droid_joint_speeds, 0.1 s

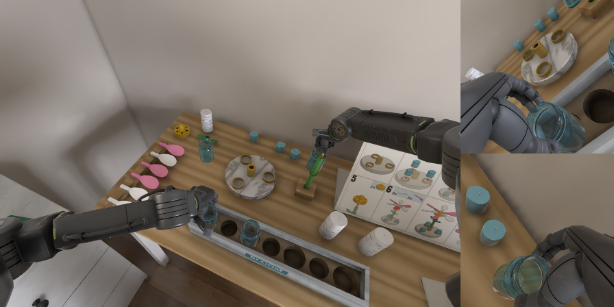R joints 82 47 -116 62 82 -39 42, 611 -387 88, -20 5 -98, 94 -26 -21, 48, tips 12 9 105, 20 69 105, 5 69 105, -8 34 56, -18 33 50. L joints 50 38 -85 121 22 -68 59, 415 29 107, 0 0 -100, -87 50 0, 46, tips 13 -9 104, 20 -69 106, 6 -68 105, -9 -36 47, -18 -35 42. Torso joints 768. Base. Head -6 49. Camera 132 -9 675, 65 -7 -76, -10 -99 0

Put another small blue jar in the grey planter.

[0.00, 0.00, 0.00, -0.01, 0.01, 0.00, -0.01, 0.62, 0.005, 0.073, -0.015, -0.005, -0.035, -0.005, 0.000, -0.040, -0.005, 0.000, 0.000, -0.010, 0.000, 0.000, 0.000, 0.00, 0.00, 0.00, 0.00, 0.00, 0.00, 0.00, 0.22, 0.000, 0.054, 0.000, 0.000, -0.052, 0.001, 0.000, -0.056, 0.000, 0.001, 0.006, 0.017, -0.002, 0.005, 0.015, 0.000, 0.000, 0.000, 0.00, 0.00, 0.00]
